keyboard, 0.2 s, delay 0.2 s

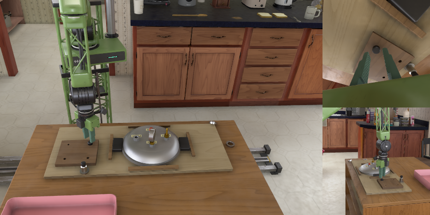R -286 831 965, 0 100 0, 77 0 -64, 33. Base. Camera 889, 2 55 83, 100 -4 0

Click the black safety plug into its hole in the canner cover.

> f11
